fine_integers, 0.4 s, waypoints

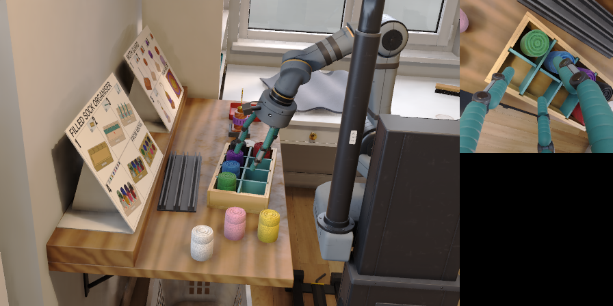R 211 374 144, 12 32 -94, 30 89 34, 71. Base. Camera -1170 422 839, 90 1 -45, 4 -100 6
21086,37365,14398,4933,29873,5214,7137,0,0,0

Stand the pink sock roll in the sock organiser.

6075,40182,14116,-478,31020,5164,7138,-22,-1,0
